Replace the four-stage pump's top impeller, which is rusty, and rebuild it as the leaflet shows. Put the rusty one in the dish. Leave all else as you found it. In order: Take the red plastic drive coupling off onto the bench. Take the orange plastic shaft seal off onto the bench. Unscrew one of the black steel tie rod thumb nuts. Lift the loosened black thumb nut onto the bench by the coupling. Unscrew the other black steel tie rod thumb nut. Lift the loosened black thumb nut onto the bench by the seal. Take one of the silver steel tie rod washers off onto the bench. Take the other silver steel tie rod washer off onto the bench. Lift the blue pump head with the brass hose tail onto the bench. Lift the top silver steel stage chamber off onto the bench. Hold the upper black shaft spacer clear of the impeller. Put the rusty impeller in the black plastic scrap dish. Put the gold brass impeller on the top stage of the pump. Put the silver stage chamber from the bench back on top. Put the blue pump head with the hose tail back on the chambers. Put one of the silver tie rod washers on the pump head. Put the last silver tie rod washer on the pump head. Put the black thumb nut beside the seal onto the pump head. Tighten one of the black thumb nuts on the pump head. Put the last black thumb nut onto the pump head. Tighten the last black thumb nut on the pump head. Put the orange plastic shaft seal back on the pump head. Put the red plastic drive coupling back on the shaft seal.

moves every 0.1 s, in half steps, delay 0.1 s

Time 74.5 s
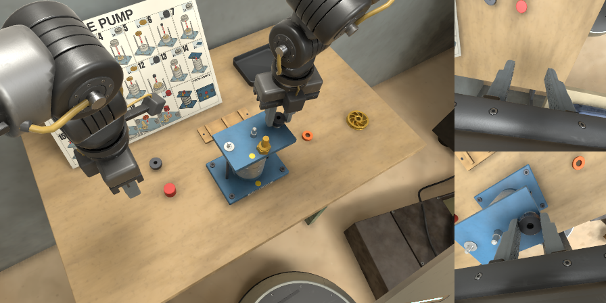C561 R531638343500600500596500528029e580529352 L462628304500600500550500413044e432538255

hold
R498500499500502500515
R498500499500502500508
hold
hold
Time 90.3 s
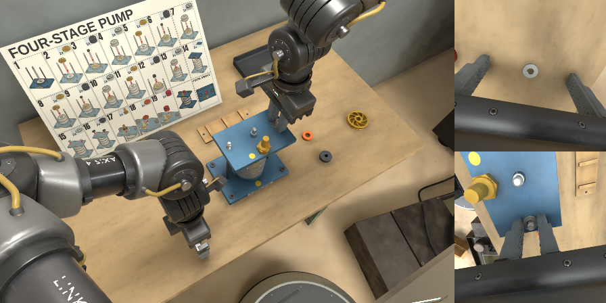C561 R531641343500600500450500587021e584544360 L486681297500600500549500413110e440577276

R500456500 L502474501
R500442500500502500500 L502450501
R511450502 L505426503
R536484510 L509410508
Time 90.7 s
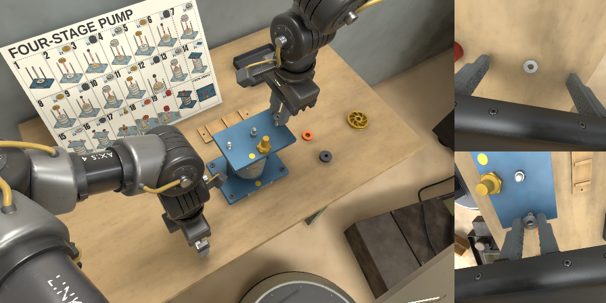C561 R531633343500600500451500587021e585539360 L486676298500600500549500413110e440573276

R559520521 L514404515e510422507
R570546526 L520404524e518418510
R570560526e552532531 L526406530e525422513
R569566523 L531410536e532426517
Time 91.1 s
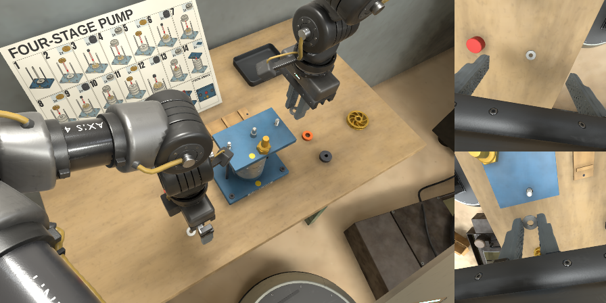C561 R542635347500600500451500587021e595540364 L488656301500600500549500413110e441557276

R565564522 L537416542
R565568522 L542426548
R566570524 L551432557
R566570524 L558444564
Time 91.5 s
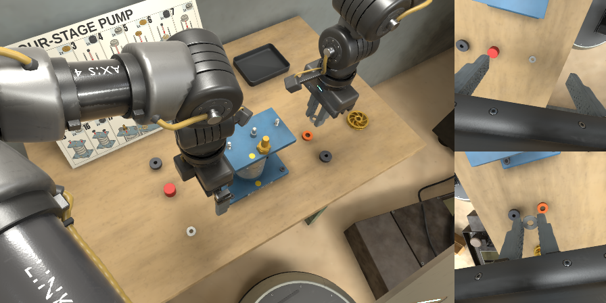C561 R556649352500600500451500587021e606550370 L496638309500600500549500413110e449543281

R565572523 L560454568
R559572521e544548511 L562466572
R552570519 L562482572
R543564515 L562504569
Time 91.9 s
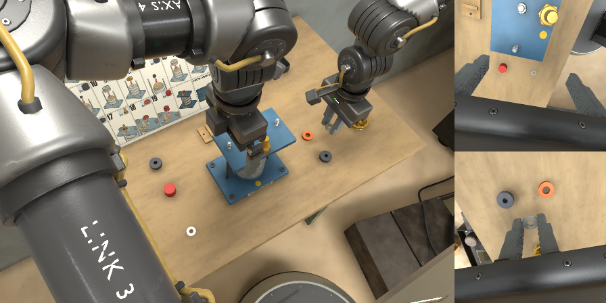C561 R569665356500600500451500587021e617561373 L509627324500600499549499413110e463537289

R529560510e532556503 L551530557e540514527
R513550506e520556499 L528556534e536538529
R502538501 L506566509e512548521
R498526499 L497562498e501542513
